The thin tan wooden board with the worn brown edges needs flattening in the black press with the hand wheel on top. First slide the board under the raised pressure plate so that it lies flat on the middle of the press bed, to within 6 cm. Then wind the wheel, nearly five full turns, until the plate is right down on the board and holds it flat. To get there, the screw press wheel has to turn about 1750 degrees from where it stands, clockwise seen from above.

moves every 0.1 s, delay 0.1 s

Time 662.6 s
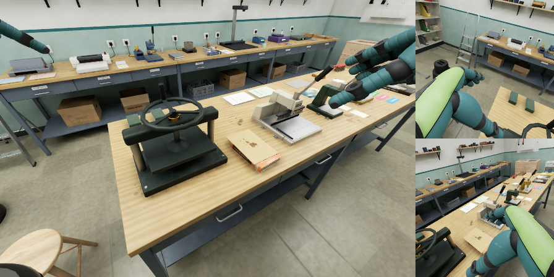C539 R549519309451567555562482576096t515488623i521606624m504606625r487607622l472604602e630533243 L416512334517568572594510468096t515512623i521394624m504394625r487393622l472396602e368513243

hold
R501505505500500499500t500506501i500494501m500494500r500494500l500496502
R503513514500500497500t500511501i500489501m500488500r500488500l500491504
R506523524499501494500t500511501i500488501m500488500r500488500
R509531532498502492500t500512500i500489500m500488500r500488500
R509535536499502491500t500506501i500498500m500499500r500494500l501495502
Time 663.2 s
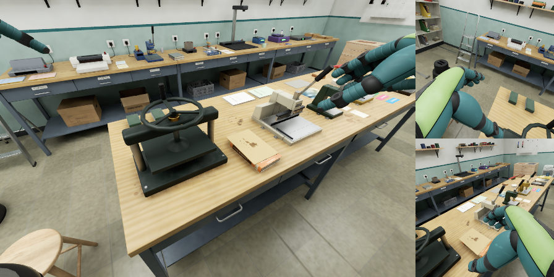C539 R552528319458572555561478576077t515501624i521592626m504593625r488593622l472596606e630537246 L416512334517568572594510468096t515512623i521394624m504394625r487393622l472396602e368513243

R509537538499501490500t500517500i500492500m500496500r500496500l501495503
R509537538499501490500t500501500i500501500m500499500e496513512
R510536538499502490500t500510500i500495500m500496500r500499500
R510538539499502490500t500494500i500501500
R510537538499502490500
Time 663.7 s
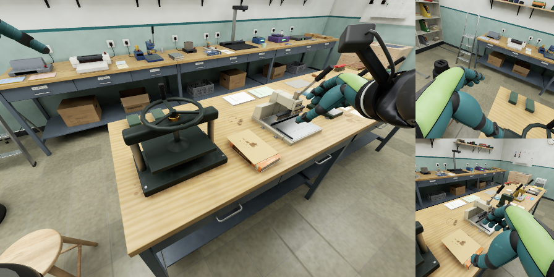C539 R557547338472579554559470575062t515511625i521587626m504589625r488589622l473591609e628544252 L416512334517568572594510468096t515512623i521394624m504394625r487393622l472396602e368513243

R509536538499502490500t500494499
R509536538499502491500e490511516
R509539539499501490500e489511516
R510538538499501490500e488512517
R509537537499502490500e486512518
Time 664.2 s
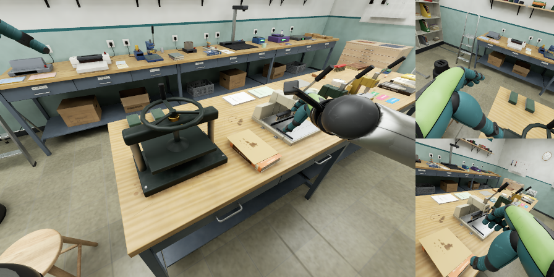C539 R564569361490585551553461575068t515506624i521588626m504588625r488589622l473591609e621552263 L415512334517568572594510468096t515512623i521394624m504394625r487393622l472396602e368513243

R510536539500502490500e484512520
R510537539499502490500e482513520
R510537539499502491500e480514520
R509537538499502491500e479514520
R508536536500501491500e478514519
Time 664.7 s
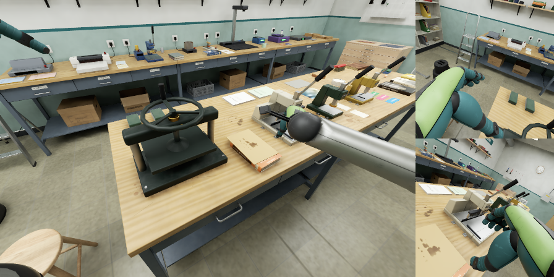C539 R570590382507587549548454575068t515505624i521588626m504588625r488589622l473591609e611559274 L416512334517568572594510468096t515512623i521394624m504394625r487393622l472396602e368513243

R508537533500501492500e477515518
R508535530500501493500e476515517
R507536528500501493500e475516516
R506535526500501494500e474517515
R506535523500501496500e474517513
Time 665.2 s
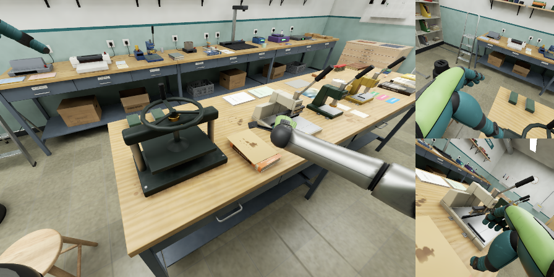C539 R574608397519586547543449575068t515505624i521588626m504588625r488589622l473591609e601566282 L415512334517568572594510468096t515512623i521394624m504394625r487393622l472396602e368513243

R505534520500501496500
R504529516500501497500
R503524513500501498500
R502515508
hold
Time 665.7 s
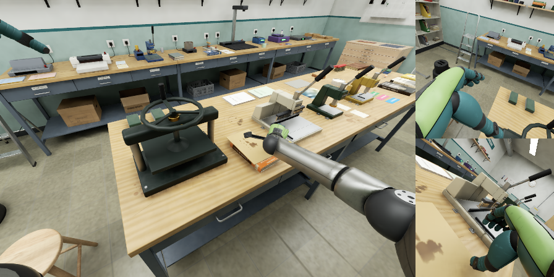C539 R577624406525585546541448575068t515505624i521588626m504588625r488589622l473591609e586576288 L415512334517568572594510468096t515512623i521394624m504394625r487393622l472396602e368513243

hold
hold
hold
R500502500500500499500
R500504500
R500506501500500500500
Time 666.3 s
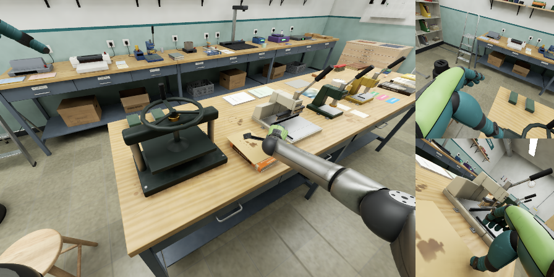C539 R577625406526585546540447575068t515505624i521588626m504588625r488589622l473591609e586576288 L415512334517568572594510468096t515512623i521394624m504394625r487393622l472396602e368513243

R500500500
hold
hold
hold
hold
hold
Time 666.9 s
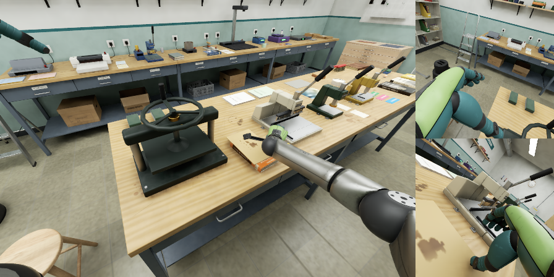C539 R577625406525585546541447575068t515506624i521588626m504588625r488589622l473591609e586576288 L415512334517568572594510468096t515512623i521394624m504394625r487393622l472396602e368514243

R506497504
R512494507
R517495509
R518499510
R514504507
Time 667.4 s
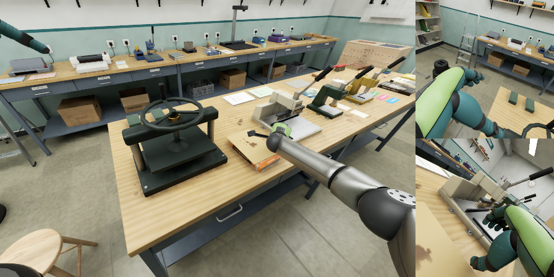C539 R583623409525585546540447575068t515506624i521588626m504588625r488589622l473591609e585576288 L416512334517568572594510468096t515512623i521394624m504394625r487393622l472396602e368514243

R507507503
R497505498
R488502494
R485500492
R485500492
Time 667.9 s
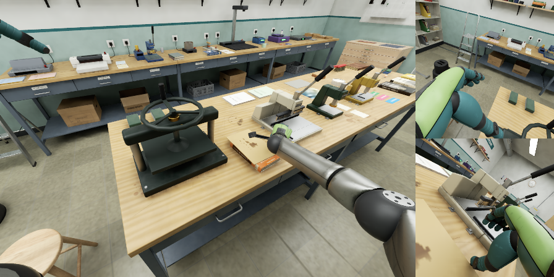C539 R581625408525585546540447575067t515506624i521588626m504588625r488589622l473591609e585577288 L415512334517568572594510468096t515512623i521394624m504394625r487393622l472396602e368514243

R485500491
R485500491e504498499
R485500492e502497500
R486498493
R492490495
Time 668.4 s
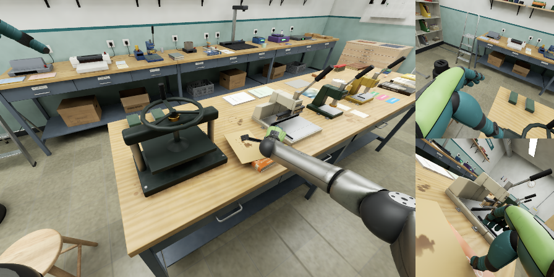C539 R573625404525585547540447575067t515506624i521588626m504588625r488589622l473591609e587576287 L415512334517568572594510468096t515512623i521394624m504394625r487393622l472396602e368514243

R495482494502499499500
R485485483507497498500
R471494470511495496500e519505489
R465500463512494495500e515509489
R463502461513494495500e511513490
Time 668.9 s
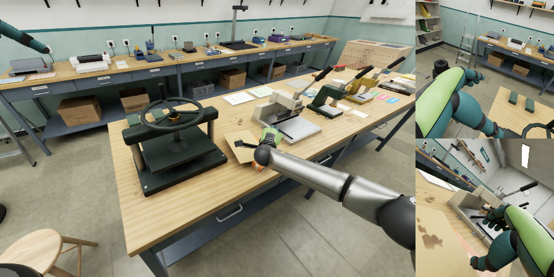C539 R562619393527576560533435568068t515506624i521588626m504588625r488589622l473591609e595577283 L415512334517568572594510468096t515512623i521394624m504394625r487393622l472396602e368514243

R463503461513494495500e505515492
R463503462513494495500e501515494
R462503462513494495500e497516496
R465505465513494495500e493516497
R471513473513494495500e490518498
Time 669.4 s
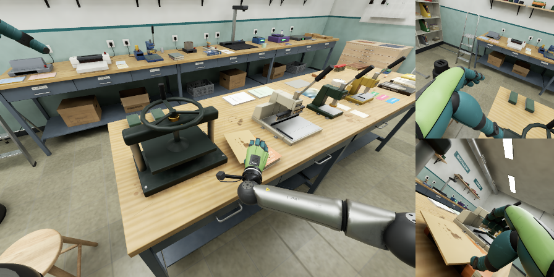C539 R542619373525556579519417553068t515506624i521588626m504588625r488589622l473591609e595585280 L416512334517568572594510468096t515512623i521394624m504394625r487393622l472396602e368514243

R480522485512494495500e487520498
R491524497509496496500e488517499
R498521503506497498500e490512499
R500512503
R500504501
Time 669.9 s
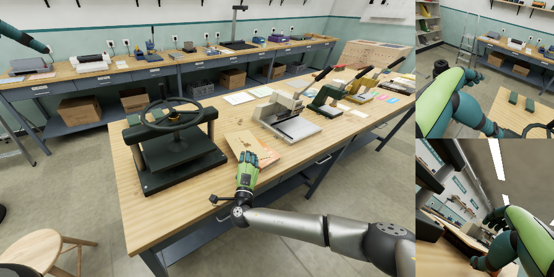C539 R537629371522542588511409541068t515506624i521588626m504588625r488589622l473591609e589593279 L415512334517568572594510468096t515512623i521394624m504394625r487393622l472396602e368513243

hold
hold
Rt500501500i500486500m500490500r500488500l496498501
Ri502493501m499494502r497491501l498487503
Ri502486499m499487497r497487499l498487503
Ri501486498m500487497r499487498l499487502
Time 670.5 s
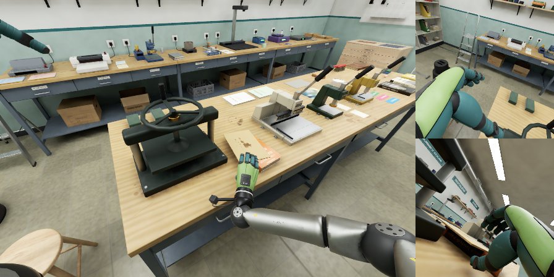C539 R537629371522542588511409541059t515506624i522579626m504582626r486580622l470583611e589593279 L415512334517568572594510468096t515512623i521394624m504394625r487393622l472396602e368513243

Rm500487497r501487497l500487501
Ri499487497m501488496r502488497l500487500
Ri499487496m501488495r502488496l501488500
Ri499488495m501488494r501488495l503488499
Ri499488495m500490496r501489495l504490498
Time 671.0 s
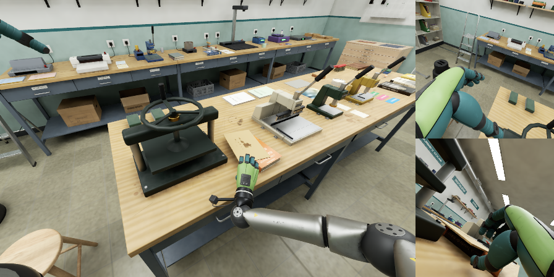C539 R537629371522542588511409541035t515507624i522556621m504559618r487558616l471562612e589593279 L415512334517568572594510468096t515512623i521394624m504394625r487393622l472396602e368514243

Ri499489494m500491496r501489494l503494498
Ri499490495m500491496r502490495l501497499
Ri499491495m501491496r501491495l501497498
R501500501i499493496m501492496r501492496
R503501508m500493496r501494496l501497498
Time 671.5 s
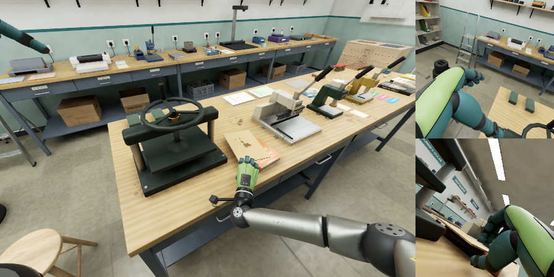C539 R537629371522543588511409541021t515507624i520540613m505545612r489543608l474553609e589593279 L415512334517568572594510468096t515512623i521394624m504394625r487393622l472396602e368514243

R505501515r501496498l502497498
R506501518i500499500m500497499l502497498
R506501518l502497498
R505500518l502497498
R504500518501500500500l502497498e492496506
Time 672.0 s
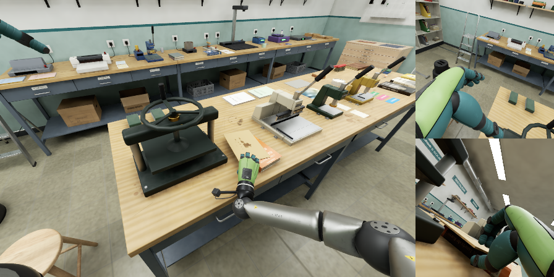C539 R540629380522542588511409541017t515507624i520538612m505540610r490538606l476548606e587593281 L416512334517568572594510468096t515512623i521394624m504394625r487393622l472396602e368513243

R504498516503500499500l502498498
R503495513506500498500l501498498
R502493506510500498500l501498498
R500492501511500498500t500500501l502498498
R500495500507500498500t500503501l502499498
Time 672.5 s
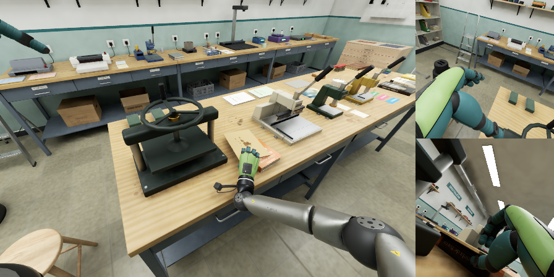C539 R541626386523530593508405529018t515506624i520538612m505540610r490539606l477545603e582593283 L415512334517568572594510468096t515512623i521394624m504394625r487393622l472396602e368513243

Rt500505502l502499498
R500500500l501499498
Rt500500501l501498497
Rt500492500
Rt499512500l502499497
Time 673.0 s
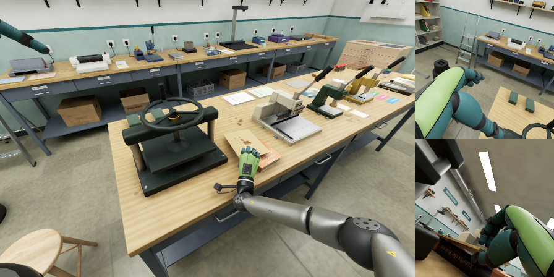C539 R541626386524527593507404527015t515509626i520538612m505540610r490539606l478542599e581594283 L415512334517568572594510468096t515512623i521394624m504394625r487393622l472396602e368513243

Rt497525499
Rt497535495
Rt498534491
Rt501533488
Rt502532488i500496498m500498498r500499499
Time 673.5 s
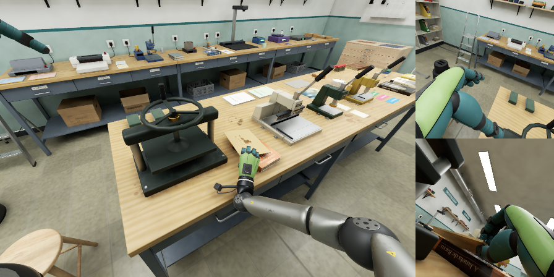C539 R541626386524528593507404527000t512529625i520541614m505542611r490540607l479541597e581594283 L415512334517568572594510468096t515512623i521394624m504394625r487393622l472396602e368514243

Rt503532487i499493495m501496496r500497498
Ri499491494m501494495r501496497
Rt504531488i499491493m502492494r500495496
Rm501492494r500494496
hold
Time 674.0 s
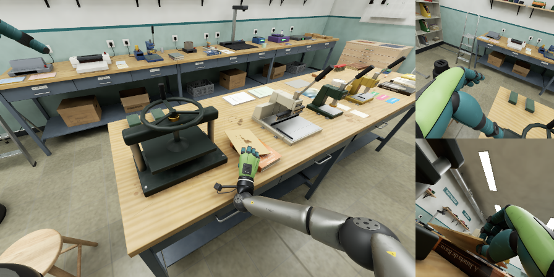C539 R541626386524528593507404527000t513529625i520542614m505541611r490539606l479542597e581594283 L415512334517568572594510468096t515512623i521394624m504394625r487393622l472396602e368514243

hold
R502492496504500499500
R505484490507500498500
R510483479507499499500
R515488469506498499500e529491490
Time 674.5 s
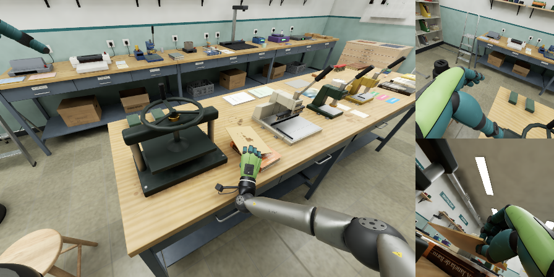C539 R543621382524521595505402521000t513529625i520542614m505541611r490538606l479542597e583593282 L415512334517568572594510468096t515512623i521394624m504394625r487393622l472396602e368514243

R519493460504497499500e535491486
R520498456502496499500e537493481
R520501454501496500500e535495478
R518501454501497500500e531495478
R512502452501496500500e529502473
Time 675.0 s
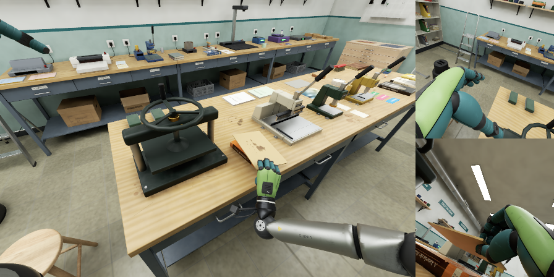C539 R552619359518517597503401517000t513529625i520542614m505541611r490538606l479542597e602589273 L415512334517568572594510468096t515512623i521394624m504394625r487393622l472396602e368514243

R504502451501496500500e525509470
R492503453501496500500e516516472
R479503456501496500500e506520478
R468504464501496500500e494522489
R460504470501497500500e486527492
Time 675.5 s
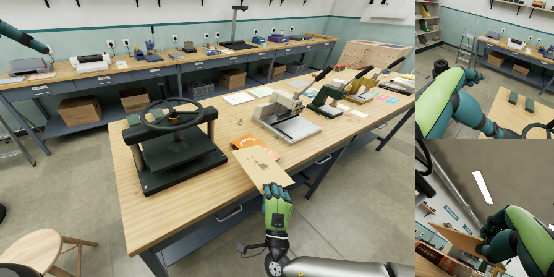C539 R546620333510516598502401516000t513529625i520542614m505541611r490538606l479542597e612596258 L416512334517568572594510468096t515512623i521394624m504394625r487393622l472396602e368514243

R456504474501497500500e480528497
R455504477501497500500e476525501
R455504478501497500500e474529496
R454504477500497500500e472529495
R454504476500497500500e469524500
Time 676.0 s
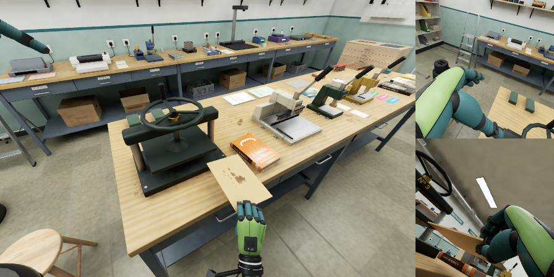C539 R524622321506516599501401516000t513529625i520542614m505541611r490538606l479542597e602609257 L416512334517568572594510468096t515512623i521394624m504394625r487393622l472396602e368513243

R455503478501497500500e468521501
R456503478e469526491
R460503480500498500500e471524488
R470503485500498500500e478518488
R480501490501498500500e486514487
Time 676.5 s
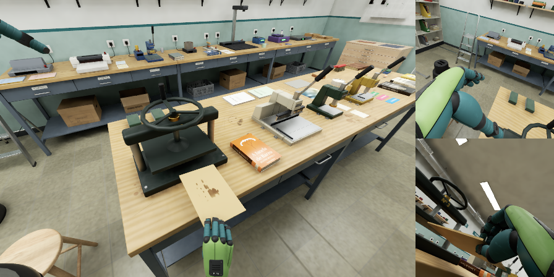C539 R499624309502516599501401516000t513529625i520542614m505541611r490538606l479542597e582624253 L415512334517568572594510468096t515512623i521394624m504394625r487393622l472396602e368513243

R490501494e493509490
hold
hold
hold
hold
R496501510500499500500
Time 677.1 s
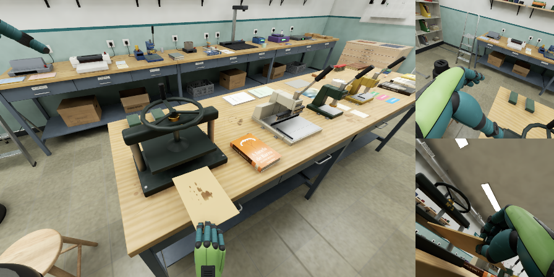C539 R496624308501516599501401516000t513529625i520542614m505541611r490538606l479542597e580627250 L415512334517568572594510468096t515512623i521394624m504394625r487393622l472396602e368514243

R491502521500497500500
R487502528
R486501531499498500500
R484500533497499499500
R483500532496499500500e483495516
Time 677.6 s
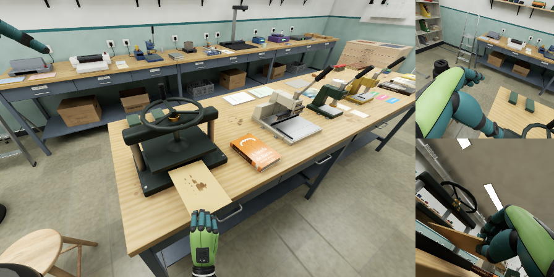C539 R491625321498517599500401517000t513529625i520542614m505541611r490538606l479542597e574625257 L416512334517568572594510468096t515512623i521394624m504394625r487393622l472396602e368513243

R483500530495499500500e484494516
R485500529494499499500
R487502526492499499500
R489502525492499500500
R489502524492498500500
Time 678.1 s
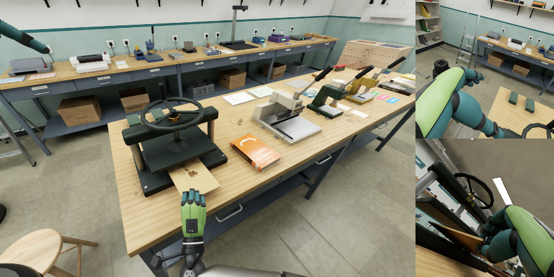C539 R482626337496528596499404528000t513529625i520542614m505541611r490538606l479542597e566622263 L415512334517568572594510468096t515512623i521394624m504394625r487393622l472396602e368513243

R490503523491498499500
R490503523491498499500
R490504522491499500500t505531489i499493497m500498499r500501500e488501501
R491503520491499500500m500497499r500502501e488502499
R493503517492499500500t503532488m500496498
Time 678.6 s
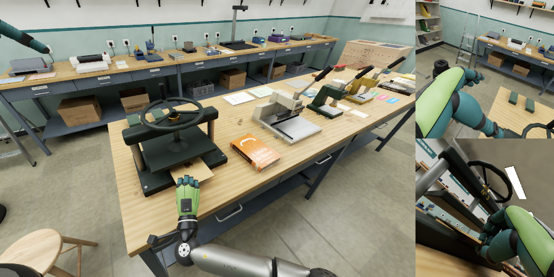C539 R477628350494541591497409541000t515529625i520543614m505542610r490539606l479542597e560621266 L415512334517568572594510468096t515512623i521394624m504394625r487393622l472396602e368513243

R496502511495499500500t502531488m500493497r500500501
Rt500531489i499490493m500492497r500498500
Rt500530489m500492496r501496499
hold
hold
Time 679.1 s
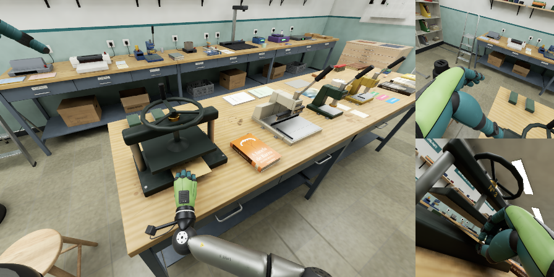C539 R475628353493545589497411545000t514531624i520546617m505544613r490540608l480542597e559621267 L415512334517568572594510468096t515512623i521394624m504394625r487393622l472396602e368514243

hold
R500501500t503530489m501493494r500498497
R500502500t502530489m501491492r500498496
Rm502491491
Rr500496495
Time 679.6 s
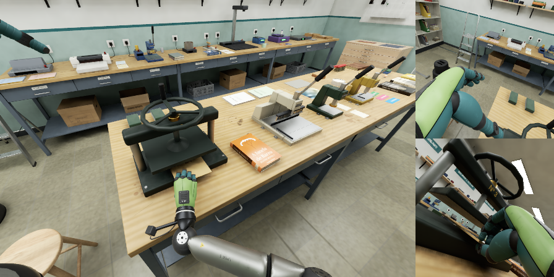C539 R475629353493545589497411545000t514532624i520546617m505545612r490538605l479542597e559621267 L415512334517568572594510468096t515512623i521394624m504394625r487393622l472396602e368514243

Rt501529489i499489493m501491492r500499500
Rr500500501
Rt497489500r500501502
Rt499480500m500492495
Rt501477500i498490493m500492496
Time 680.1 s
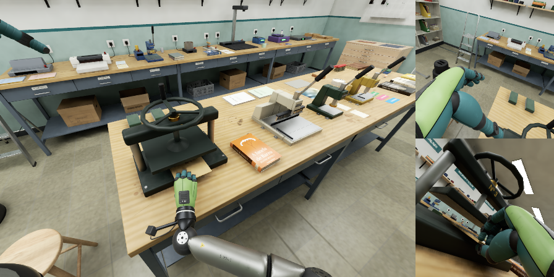C539 R475629353493546589497411546002t513522624i520539613m505538607r490538606l479542597e559621267 L416512334517568572594510468096t515512623i521394624m504394625r487393622l472396602e368513243

Rt505479500i499491492
Ri500499498m500501502
Rt500497500i501502502m500503503
Rt498507500i501505505
Rt498509500
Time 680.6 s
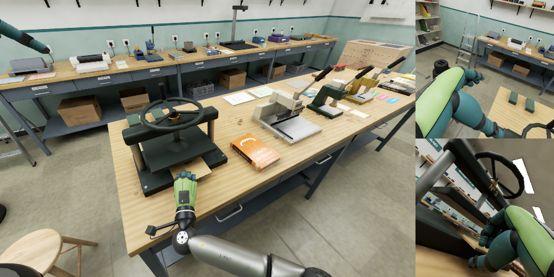C539 R475629353493547588497412546017t516505625i520536611m505539609r490538606l479542597e559621267 L415512334517568572594510468096t515512623i521394624m504394625r487393622l472396602e368513243

Rt499507500i500502501
Rt500504500m500501500
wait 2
Rt500501500
hold
R500499500
hold
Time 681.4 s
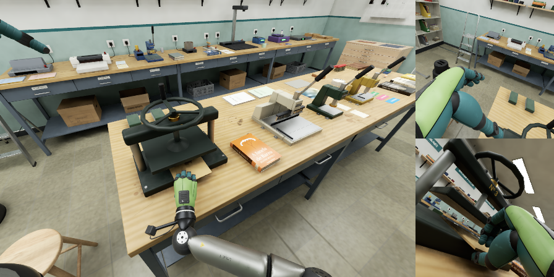C539 R475629353493547588497412546011t515513625i520538612m505540609r490538606l479542597e559621267 L415512334517568572594510468096t515512623i521394624m504394625r487393622l472396602e368513243

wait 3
Li501500500r500508501l500501501
Li502500500m501500500r500538496l502520507
Lm502500500r502563471l505552498
Li502500500r502554450l507563471
Lr502527451l505542452
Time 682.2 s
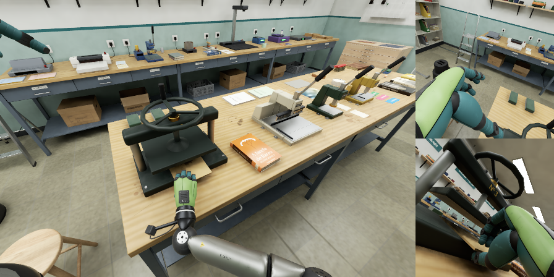C539 R475629353493547588497411546011t515513625i520538612m505540609r490538606l479542597e559621267 L416512334517568572594510468096t515512623i523395624m505394625r488447606l475434607e368513243

Lr501505473l502514464
Ll500500482
Lr501500498l500499495
R504500495 Lt500495501i500508501m500506500r500500498l501499496
R512500487 Lt500489501i500514501m500511500
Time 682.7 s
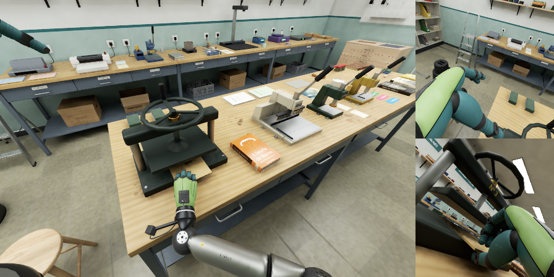C539 R475629353493547588497411546011t515513625i520538612m505540609r490538606l479542597e560621266 L415512334517568572594510468096t515512623i524395624m506394625r490460567l478462561e368513243

R519499486499499499500 Lt500489501i500514500m500512500
R524496492498497499500 Lt500488500i500511500m500512500
R526492502497495500500e534490501 Lt500495500i500505500m500505500
R524491511496494500500e532485506 Lt500494500i500503500m500505500
R514492516497495500500e519487508 Lm500501500
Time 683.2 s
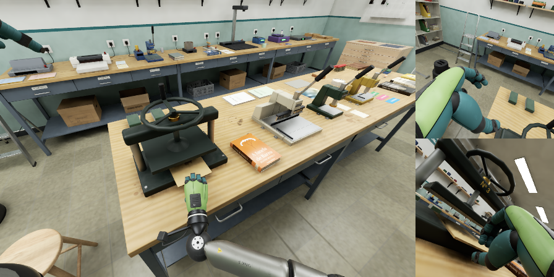C539 R487627350489550586494413549011t515513625i520538612m505540609r490538606l479542597e575618265 L415512334517568572594510468071t515497624i524413625m506410625r490460566l479461559e368514243

R502496518e502492509 Lt500490500i500504500m500504500r500499499l500500499
R494499519 Lt500499500i500501500m500501500r500499500l500500501
R491500518 Lt499500500i500499500m500502500l500500501
R491500517t500499500 Lt500503500r500500501
R492500517t499497500 Lt500501500
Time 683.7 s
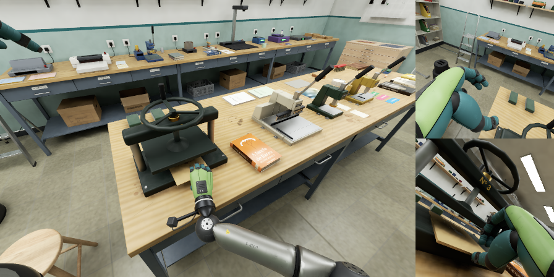C539 R486625359486551585492414551011t515513625i520538612m505540609r490538606l479542597e572615270 L416512334517568572594510468064t515492624i524414625m506413625r490459566l479461560e368513243

R498497509t499497501
R508493493t499500501
R518488482t500500501e524498493 Ll500500499
R524484477499501500500t500501499e530497491
R531480479496502500500t501501499e533495490
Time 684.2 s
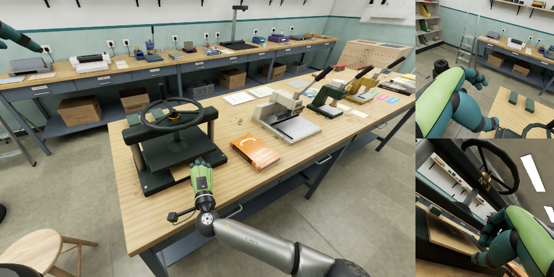C539 R490621357487552585492414551013t514511626i520538612m505540609r490538606l479542597e579614268 L415512334517568572594510468065t515493624i524414625m506413625r490460566l479461560e368514243

R538478484494505500500e534491491
R544476488492506499500t500501500e534487492
R545476490491507499500t500501500e532485492
R546474490491507500500e532483493
R545475490491507500500e530482493
